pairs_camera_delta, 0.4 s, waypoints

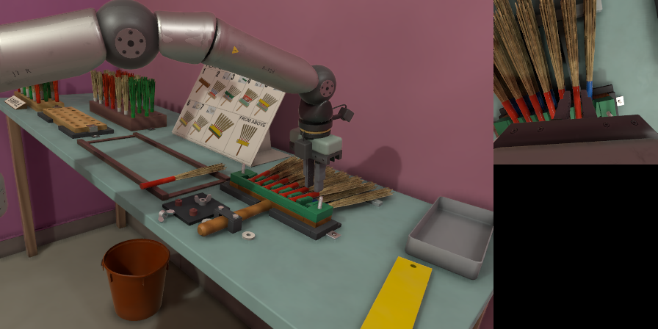R 151 43 814, 6 90 43, 59 32 -74, 18. Camera 373, 8 -94 -34

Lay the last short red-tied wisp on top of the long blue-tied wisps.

position x=-81 y=-34 z=+4 rotation rx=+1.0 ry=-1.2 rz=-1.9 grip=+7
